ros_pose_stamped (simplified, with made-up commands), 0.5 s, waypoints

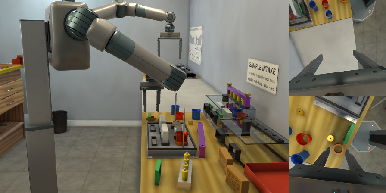R 486 -8 60, 0 -1 -100, -99 16 0, 64. L 750 278 327, 0 0 -100, -89 46 0, 128. Base. Camera -164 -1388 483, 39 89 -22, 92 -40 0
right_pose: {position: {x: 0.4859, y: -0.0082, z: 0.0603}, orientation: {x: 0.650, y: -0.760, z: 0.004, w: 0.002}}
right_gripper: {position: 0.0637}
left_pose: {position: {x: 0.7496, y: 0.2776, z: 0.3267}, orientation: {x: -0.521, y: 0.853, z: -0.001, w: 0.000}}
left_gripper: {position: 0.1280}
base: {forward: 0.0000, left: 0.0000, turn_left: 0.000}

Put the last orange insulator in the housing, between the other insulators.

right_pose: {position: {x: 0.4844, y: -0.0050, z: 0.0437}, orientation: {x: 0.652, y: -0.758, z: 0.001, w: -0.001}}
left_pose: {position: {x: 0.7496, y: 0.2767, z: 0.3268}, orientation: {x: -0.521, y: 0.853, z: -0.001, w: 0.000}}
